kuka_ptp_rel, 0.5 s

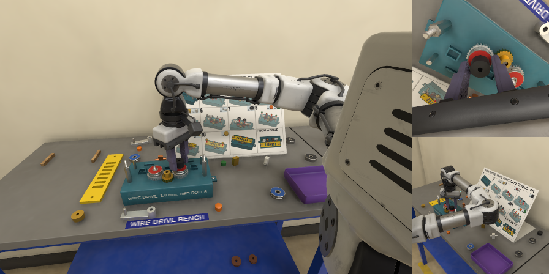R joints 29 93 -80 119 -82 98 -137, 604 211 89, 0 0 -100, -73 68 0, 34. Torso joints 605. Base. Camera 143 184 412, 88 -9 -47, -11 -99 -1

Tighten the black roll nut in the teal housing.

PTP_REL {A1 0.06, A2 0.34, A3 -0.20, A4 -0.02, A5 0.22, A6 -0.32, A7 5.41}
GRIP(0.1)
